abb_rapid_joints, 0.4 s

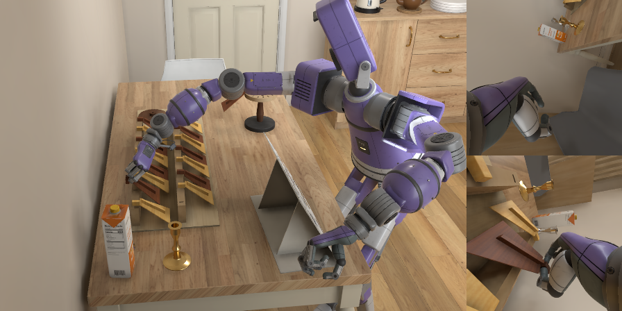R joints -52 136 38 44 24 25 37, 742 -445 127, 63 -34 -70, 54 84 8, 1, tips 18 34 106, 19 57 108, 6 44 64, -10 42 57. L joints 143 50 -125 60 -44 30 100, 731 393 256, 56 30 -78, -56 82 -8, 8, tips 17 -30 106, 18 -64 107, 6 -43 74, -10 -40 66. Torso joints 361. Base. Camera 1515 989 1147, -57 -65 -50, -76 65 1
T_ROB_R: MoveAbsJ [-52.0,135.9,38.4,44.4,24.5,24.6,37.1], vmax, fine, tool0;
T_ROB_R: g_MoveTo 0.8;
T_ROB_R: Set_thumb [18.1,34.5,106.4];
T_ROB_R: Set_index [19.2,56.9,108.2];
T_ROB_R: Set_middle [6.4,43.6,63.6];
T_ROB_R: Set_ring [-10.4,41.9,56.6];
T_ROB_L: MoveAbsJ [143.0,50.5,-125.3,59.7,-43.7,29.8,99.7], vmax, fine, tool0;
T_ROB_L: g_MoveTo 8.2;
T_ROB_L: Set_thumb [17.4,-30.4,106.5];
T_ROB_L: Set_index [17.9,-63.7,107.5];
T_ROB_L: Set_middle [6.2,-43.4,74.5];
T_ROB_L: Set_ring [-9.6,-40.0,66.0];
Set_torso [361.3];
Set_base [0.0,0.0,0.0];

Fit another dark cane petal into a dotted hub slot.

T_ROB_R: MoveAbsJ [-36.5,135.6,26.7,52.3,19.1,29.3,47.9], vmax, fine, tool0;
T_ROB_R: g_MoveTo 0.0;
T_ROB_R: Set_thumb [20.0,52.3,95.8];
T_ROB_R: Set_index [21.7,40.4,97.3];
T_ROB_R: Set_middle [6.4,45.6,62.6];
T_ROB_R: Set_ring [-10.4,42.9,55.6];
T_ROB_L: MoveAbsJ [143.1,50.4,-125.3,59.7,-43.7,29.8,99.8], vmax, fine, tool0;
T_ROB_L: g_MoveTo 8.1;
T_ROB_L: Set_thumb [17.3,-30.5,106.5];
T_ROB_L: Set_index [17.6,-64.1,107.6];
T_ROB_L: Set_middle [6.1,-43.4,74.6];
T_ROB_L: Set_ring [-9.5,-40.0,65.6];
